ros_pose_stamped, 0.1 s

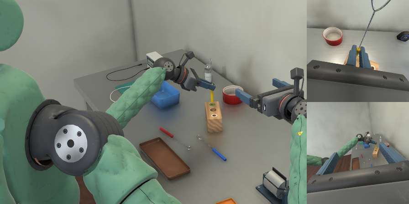R 537 -511 420, 66 74 -7, 74 -67 -4, 110. L 999 -229 148, 47 -72 -51, -84 -55 0, 9. Camera -671 -771 1090, 79 37 -49, 39 -92 -8
right_pose: {position: {x: 0.5372, y: -0.5106, z: 0.4197}, orientation: {x: -0.674, y: -0.285, z: -0.616, w: 0.292}}
right_gripper: {position: 0.1100}
left_pose: {position: {x: 0.9988, y: -0.2293, z: 0.1480}, orientation: {x: 0.764, y: -0.412, z: 0.436, w: 0.239}}
left_gripper: {position: 0.0094}

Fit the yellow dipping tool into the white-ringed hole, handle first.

right_pose: {position: {x: 0.5370, y: -0.5107, z: 0.4197}, orientation: {x: -0.674, y: -0.285, z: -0.617, w: 0.291}}
left_pose: {position: {x: 0.9743, y: -0.2386, z: 0.1529}, orientation: {x: 0.763, y: -0.412, z: 0.437, w: 0.239}}
left_gripper: {position: 0.0004}
